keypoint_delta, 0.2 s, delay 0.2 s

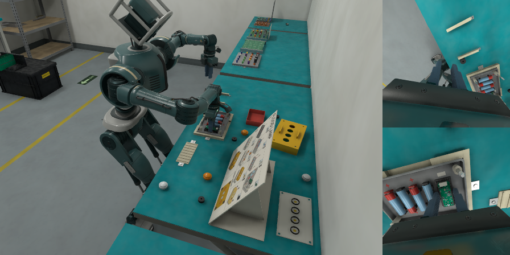R 117 800 1152, 1 100 0, -32 1 -95, 33. L 115 677 1520, 1 100 -1, 55 -1 -84, 24. Base. Camera 826, 1 57 82, 100 -2 0

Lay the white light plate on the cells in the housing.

R499490500505500509499500491 L500500500
